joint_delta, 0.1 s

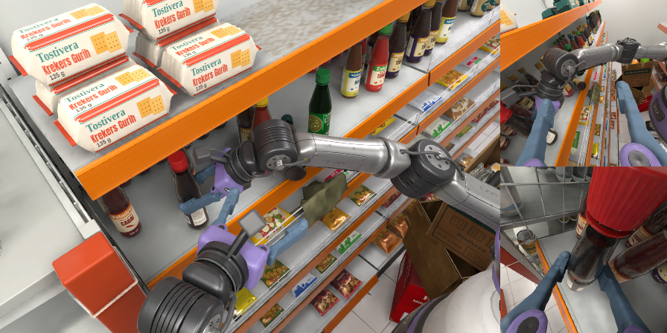R joints 119 -24 -77 31 -87 59 -167, 577 267 1404, 53 62 -58, 76 -65 0, 43. L joints 89 51 -17 102 -62 88 -5, 384 237 1507, 35 -88 -31, -94 -33 -11, 100. Torso joints 315. Camera 138 440 1952, 55 -41 -73, -66 -75 -7

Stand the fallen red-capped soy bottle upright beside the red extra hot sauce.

R500509464518525482513491 L499500500500500500500500
